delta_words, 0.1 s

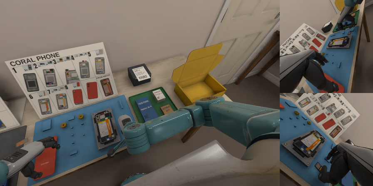R -64 550 214, -1 100 2, -37 -3 93, 13, tips 17 27 106, 17 66 107, 6 44 75. L -327 488 84, 0 100 0, -21 0 -98, 75, tips 15 -2 124, 21 -92 126, 4 -91 125. Base. Head -23 52. Camera 587, 0 78 62, 100 0 0

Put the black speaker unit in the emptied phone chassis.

R down 13 tipaway 0t500500500i500500500m500500500 L right 0 open 1t500500500i500500500m500500500 B500500500
